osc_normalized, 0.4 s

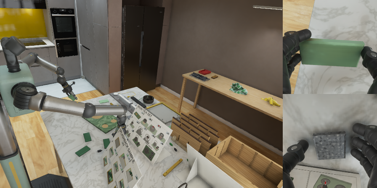R 643 -340 17, -1 0 -100, -33 94 1, 69, tips 0 -44 145, 23 43 146, 0 43 146, -23 43 146. L 477 366 143, 40 14 -91, 22 -97 -5, 98, tips 0 60 145, 23 -37 147, 0 -56 146, -23 -55 147. Base. Camera 71 -1323 1080, 53 70 -47, 82 -57 7

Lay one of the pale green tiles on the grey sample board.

[-0.002, 0.000, -0.010, 0.000, 0.000, 0.000, 0.14, 0.000, 0.049, -0.001, 0.000, -0.056, 0.003, 0.000, -0.056, 0.003, 0.000, -0.054, 0.003, 0.000, 0.000, 0.000, 0.000, 0.000, 0.000, -0.31, 0.000, 0.000, 0.000, 0.000, 0.000, 0.000, 0.000, 0.000, 0.000, 0.000, 0.000, 0.000, 0.000, 0.000, 0.000]
